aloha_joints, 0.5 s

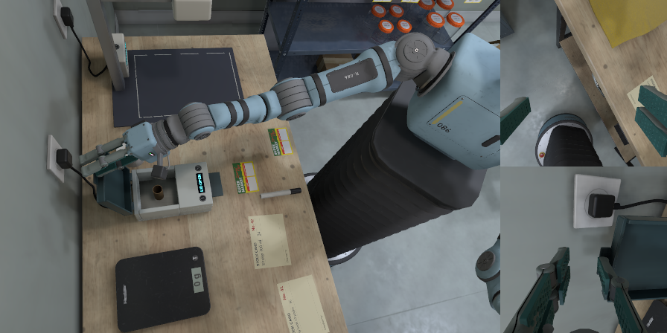R joints 60 36 40 7 -38 101, 639 -628 1141, 75 -53 -39, -32 22 -92, 35. L joints 56 4 76 13 -114 -158, 565 206 1070, 31 -15 -94, 27 -93 24, 120. Torso joints 420. Camera 755 -302 1800, -43 -10 -90, -54 82 17
[0.980, 0.077, 1.321, 0.233, -1.985, -2.759, 1.00, 1.055, 0.636, 0.697, 0.124, -0.665, 1.766, 0.29, 0.420]

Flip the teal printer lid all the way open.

[0.982, 0.075, 1.316, 0.231, -1.984, -2.760, 1.00, 1.087, 0.630, 0.604, 0.125, -0.582, 1.738, 0.29, 0.420]
